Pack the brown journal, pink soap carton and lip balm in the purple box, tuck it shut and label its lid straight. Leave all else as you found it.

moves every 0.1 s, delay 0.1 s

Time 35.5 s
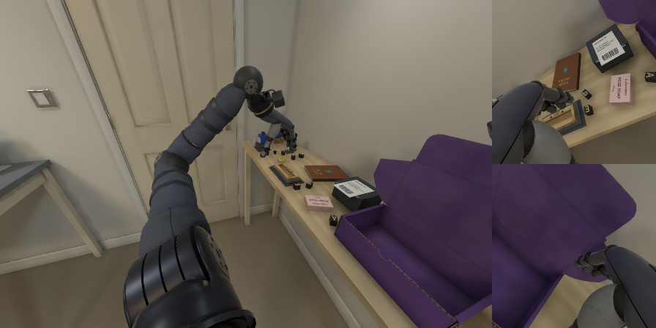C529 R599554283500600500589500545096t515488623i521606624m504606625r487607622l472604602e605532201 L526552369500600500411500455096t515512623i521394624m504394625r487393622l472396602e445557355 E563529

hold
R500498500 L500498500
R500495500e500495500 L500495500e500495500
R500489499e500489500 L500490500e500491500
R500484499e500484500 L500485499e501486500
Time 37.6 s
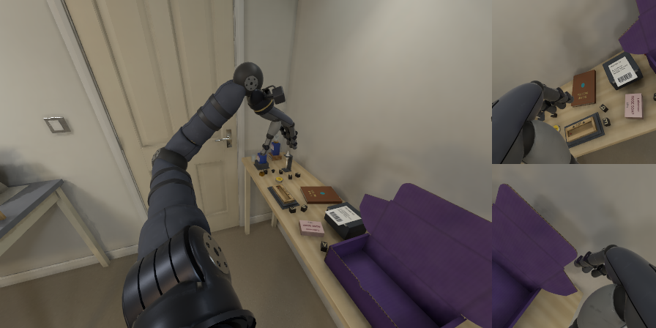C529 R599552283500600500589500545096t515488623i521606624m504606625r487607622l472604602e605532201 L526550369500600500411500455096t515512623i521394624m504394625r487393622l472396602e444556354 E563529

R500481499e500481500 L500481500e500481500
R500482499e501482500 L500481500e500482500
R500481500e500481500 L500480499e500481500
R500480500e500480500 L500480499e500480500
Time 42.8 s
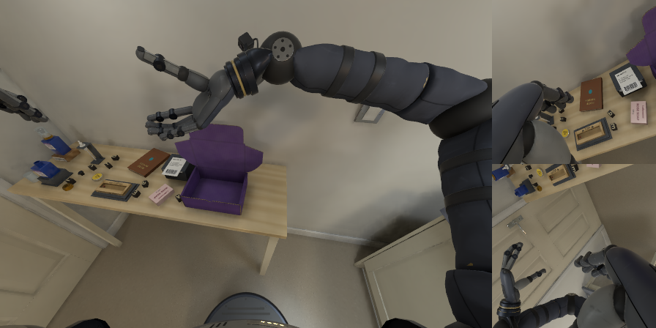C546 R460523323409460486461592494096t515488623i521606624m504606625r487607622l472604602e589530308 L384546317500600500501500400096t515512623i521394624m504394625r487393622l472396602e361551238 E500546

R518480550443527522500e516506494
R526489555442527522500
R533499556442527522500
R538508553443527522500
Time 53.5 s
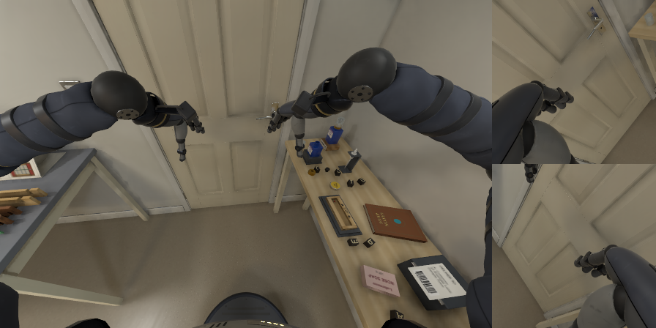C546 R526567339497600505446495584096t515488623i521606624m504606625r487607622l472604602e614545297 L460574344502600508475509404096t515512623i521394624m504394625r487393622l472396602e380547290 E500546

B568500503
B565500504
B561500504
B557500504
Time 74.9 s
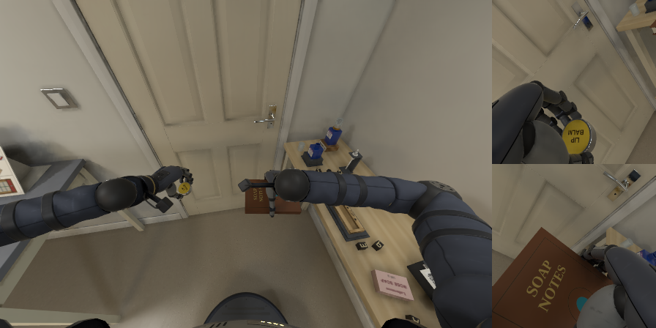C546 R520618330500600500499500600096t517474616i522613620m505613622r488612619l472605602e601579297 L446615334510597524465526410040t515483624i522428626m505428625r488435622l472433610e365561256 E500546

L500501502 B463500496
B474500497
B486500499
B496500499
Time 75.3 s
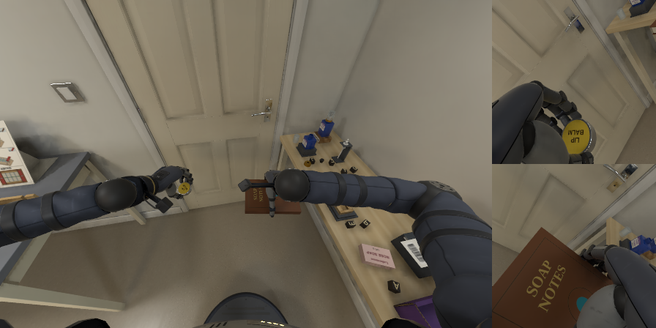C546 R520618330500600500499500600096t517474616i522613620m505613622r488612619l472605602e601579299 L446615334510597524465526410040t515483624i522428626m505428625r488435622l472433610e365561259 E500546

B500500495
B501500487
B500500479
B500500471
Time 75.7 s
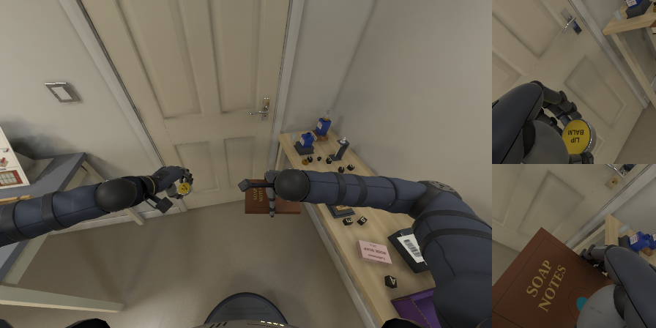C546 R520619329500600500499500600096t517474616i522613620m505613622r488612619l472605602e602578297 L446615333510597524465526410040t515483624i522428626m505428625r488435622l472433610e366561258 E500546

B500500463
R501499500 L501500500 B500500456
R501500501 L501500502 B500500450
L501500501 B500500444
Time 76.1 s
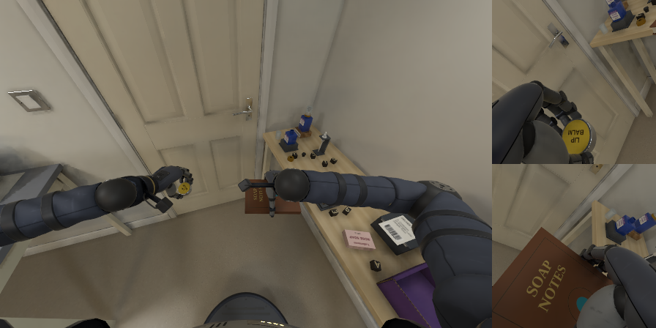C546 R520618330500600500499500600096t517474616i522613620m505613622r488612619l472605602e603578297 L446615334510597524465526410040t515483624i522428626m505428625r488435622l472433610e366561261 E500546

R501499499 B500500438
B500500432
L501499499 B500500428
R501499500 B500500424
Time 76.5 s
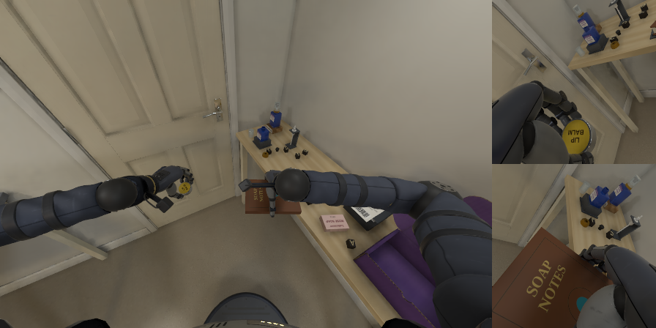C546 R520619330500600500499500600096t517474616i522613620m505613622r488612619l472605602e604578296 L446615334510597524465526410040t515483624i522428626m505428625r488435622l472433610e366561262 E500546

B500500421
B500500418
B500500417
B500500415
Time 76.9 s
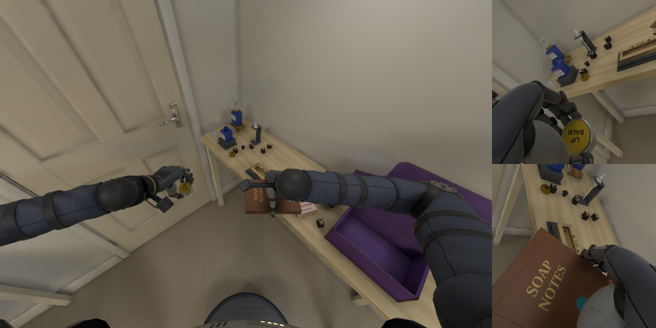C546 R520619330500600500499500600096t517474616i522613620m505613622r488612619l472605602e601578298 L446615334510597524465526410040t515483624i522428626m505428625r488435622l472433610e365561258 E500546

B500500414
B499500414
B499500416
B500500417
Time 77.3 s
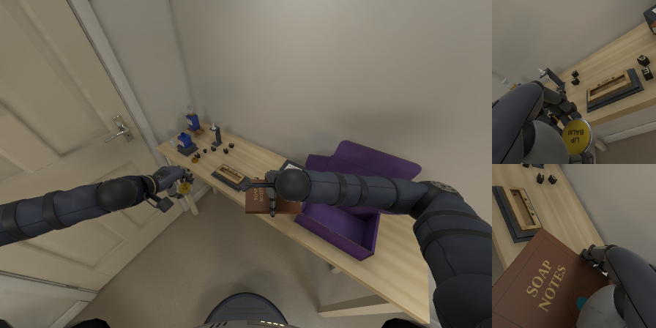C546 R520619330500600500499500600096t517474616i522613620m505613622r488612619l472605602e604578295 L446615334510597524465526410040t515483624i522428626m505428625r488435622l472433610e366561262 E500546

B500500419
L500500500 B500500422
B500500427
B500500431
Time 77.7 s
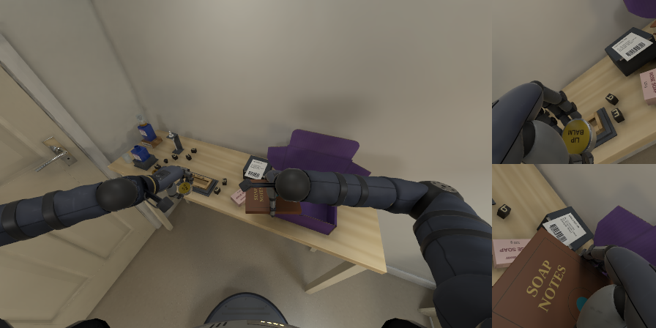C546 R520619330500600500499500600096t517474616i522613620m505613622r488612619l472605602e601578298 L446615334510597524465526410040t515483624i522428626m505428625r488435622l472433610e365561258 E500546

B500500436
B500500441
B500500447
B500500453
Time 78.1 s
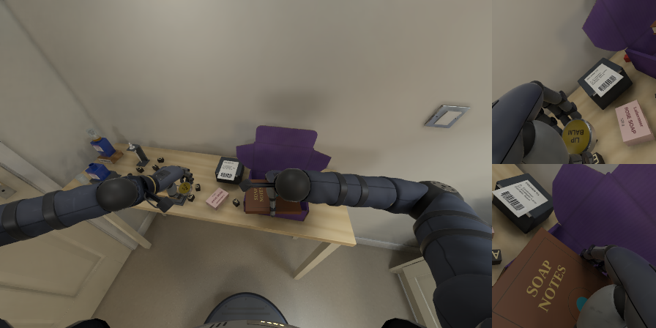C546 R520619330500600500499500600096t517474616i522613620m505613622r488612619l472605602e601578298 L446615334510597524465526410040t515483624i522428626m505428625r488435622l472433610e365562258 E500546

L499500499 B500500460
R499499499 B500500467
B500500474
B500500482
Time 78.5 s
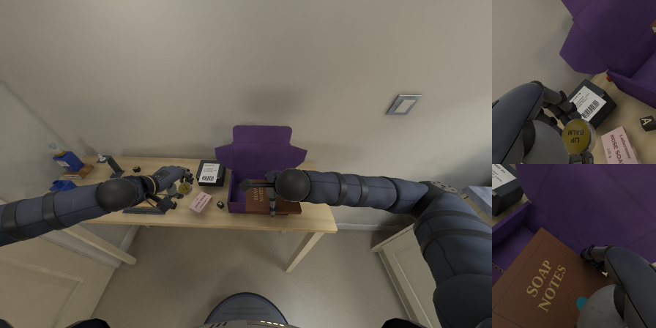C546 R520619330500600500499500600096t517474616i522613620m505613622r488612619l472605602e601579298 L446615334510597524465526410040t515483624i522428626m505428625r488435622l472433610e365561258 E500546

R499499500 B500500490
L499499499
hold
R499499500
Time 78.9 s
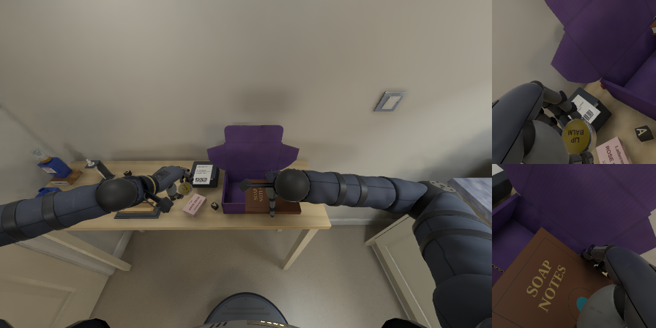C546 R520619330500600500499500600096t517474616i522613620m505613622r488612619l472605602e601579299 L446615334510597524465526410040t515483624i522428626m505428625r488435622l472433610e365561258 E500546

hold
L500500500
hold
hold
R490508515
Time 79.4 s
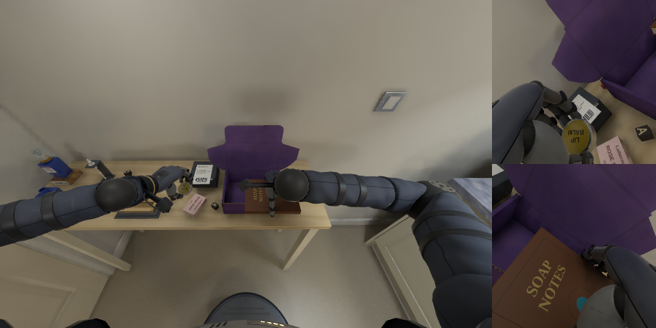C546 R520619330500600500499500600096t517474616i522613620m505613622r488612619l472605602e601579299 L446615334510597524465526410040t515483624i522428626m505428625r488435622l472433610e365561258 E500546

R481518530
R477523537
R476523538
R476522537e471506512
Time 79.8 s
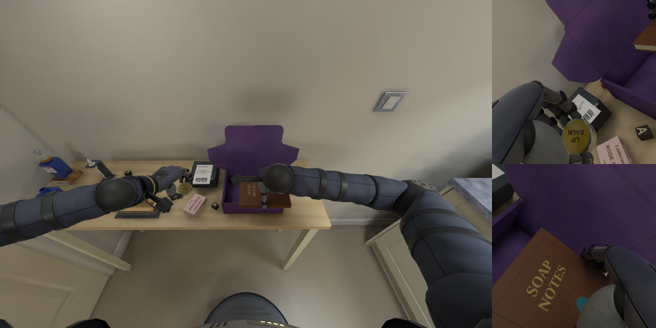C546 R512626342500600500499500600096t517474616i522613620m505613622r488612619l472605602e591583303 L446615334510597524465526410040t515483624i522428626m505428625r488435622l472433610e365561257 E500546

R479520533e474504510
R487512521
hold
hold
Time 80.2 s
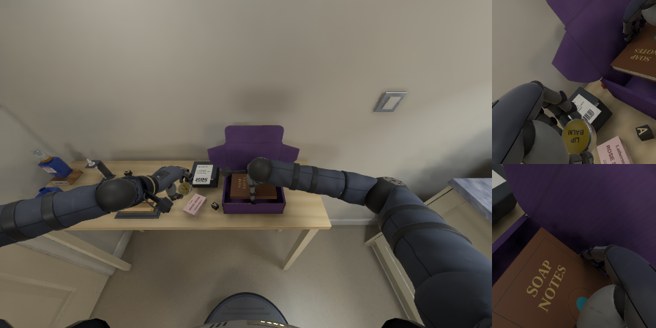C546 R505634353500600499499501600096t517474616i522613620m505613622r488612619l472605602e584584305 L446615334510597524465526410040t515483624i522428626m505428625r488435622l472433610e365561257 E500546

hold
hold
R500509501
R500520501m500488502r502486504
